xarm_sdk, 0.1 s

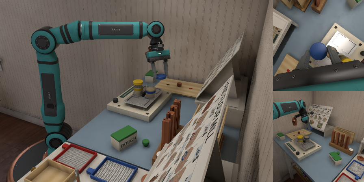R 676 17 193, 15 -31 -94, -91 -41 -1, 53. Base. Camera 674 -1053 616, -10 89 -44, 99 11 -2
arm.set_servo_cartesian([676.1, 17.1, 192.9, -179.5, -20.3, -65.7])
arm.set_gripper_position(409)
base.move(0.0, 0.0, 0.0)

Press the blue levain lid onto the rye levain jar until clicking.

arm.set_servo_cartesian([625.8, 24.4, 175.1, -179.8, -19.9, -68.5])
arm.set_gripper_position(336)
